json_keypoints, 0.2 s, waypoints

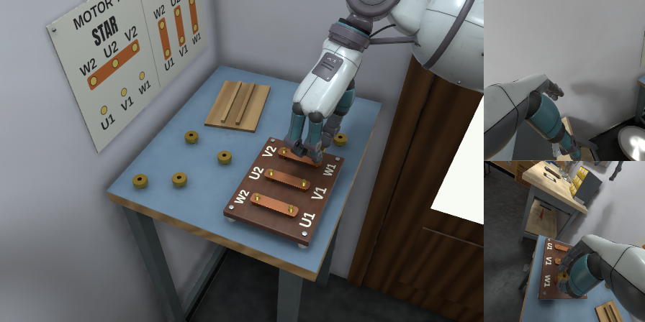R 639 -409 79, 0 -1 -100, 38 93 0, 18, tips 21 39 153, 34 76 155, 8 78 154. L 825 151 329, 0 0 -100, -100 0 0, 119, tips 21 13 152, 30 -130 154, 6 -130 154. Base. Camera 518 105 570, 33 -62 -71, -90 -43 -4
{"right": {"points": [638.9, -408.1, 198.8, 632.0, -426.2, 78.9, 646.3, -391.2, 78.7], "thumb": [21.3, 38.9, 153.0], "index": [34.3, 76.4, 154.9], "middle": [8.4, 77.8, 154.1]}, "left": {"points": [825.1, 151.2, 449.5, 755.6, 151.2, 329.5, 894.6, 151.2, 329.5], "thumb": [21.3, 13.5, 151.9], "index": [30.0, -129.6, 153.6], "middle": [5.8, -130.1, 154.5]}, "base": [0.0, 0.0, 0.000]}

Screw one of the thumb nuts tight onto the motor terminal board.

{"right": {"points": [638.3, -408.9, 195.8, 634.3, -420.3, 75.9, 643.1, -398.8, 75.8], "thumb": [21.6, 47.0, 151.0], "index": [33.0, 71.8, 153.3], "middle": [8.2, 73.0, 152.2]}, "left": {"points": [825.1, 151.3, 449.6, 755.5, 151.3, 329.6, 894.5, 151.3, 329.5]}, "base": [0.0, -0.2, 0.000]}
